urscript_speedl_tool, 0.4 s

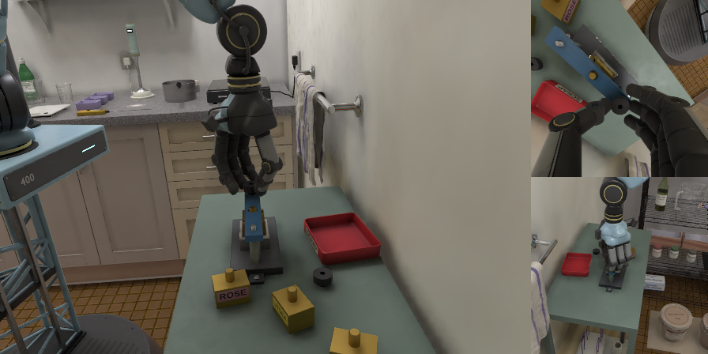R -43 292 688, 0 100 -1, -73 0 69, 27, tips 0 -25 176, 30 19 177, 0 25 178, -30 20 177. Camera 403, -2 38 92, 100 5 0

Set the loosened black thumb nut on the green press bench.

speedl(in_tool([0.000, -0.001, -0.007, -0.01, -0.02, -0.43]), a=5)
rq_move(236)
set_thumb([0.000, 0.003, -0.003])
set_index([0.000, -0.002, -0.002])
set_middle([0.000, -0.002, -0.001])
set_ring([0.000, -0.003, -0.003])
